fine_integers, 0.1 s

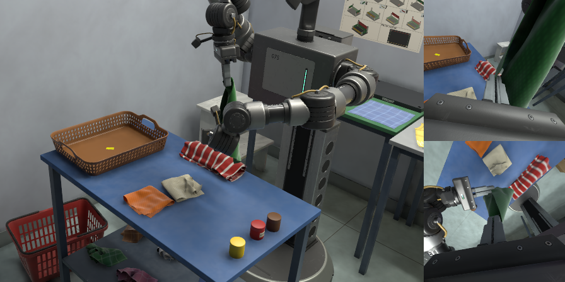R 490 7 411, -5 17 -98, -58 -81 -10, 2. L 523 7 237, -62 -68 -38, -74 67 0, 2. Base. Camera 1591 918 947, -67 -58 -47, -68 73 7
49010,699,41126,-28541,9091,1539,193,52322,687,23705,8075,-18258,5419,192,0,0,0

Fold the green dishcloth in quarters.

48852,773,41009,-29144,6928,1432,36,52743,1285,23715,8088,-18567,5497,33,-1,-1,3
